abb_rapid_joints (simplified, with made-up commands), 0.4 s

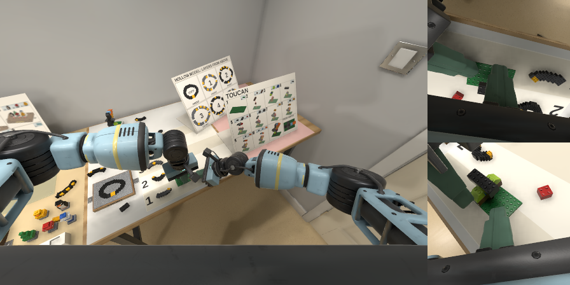R joints 76 21 -90 83 -88 26 -38, 473 82 18, 10 80 -60, 99 -12 0, 0. L joints 95 30 -100 102 75 -77 -76, 438 114 46, 0 0 -100, -48 87 1, 0. Torso joints 469. Base. Head 0 48. Camera 150 0 587, 67 0 -74, 0 -100 0
T_ROB_R: MoveAbsJ [75.7,20.6,-90.4,82.9,-88.4,26.4,-38.4], v10, fine, tool0;
T_ROB_R: g_MoveTo 0.0;
T_ROB_L: MoveAbsJ [95.1,29.9,-100.3,101.9,75.0,-76.5,-76.1], v10, fine, tool0;
T_ROB_L: g_MoveTo 0.0;
Set_torso [469.3];
Set_base [0.0,0.0,0.0];
Set_head [0.0,48.0];

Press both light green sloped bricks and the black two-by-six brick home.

T_ROB_R: MoveAbsJ [75.8,20.2,-91.0,82.3,-88.7,26.9,-37.9], v20, fine, tool0;
T_ROB_L: MoveAbsJ [97.8,31.1,-98.1,101.6,78.4,-79.1,-78.7], v100, fine, tool0;
T_ROB_L: g_MoveTo 0.5;
Set_base [-0.1,0.1,0.0];
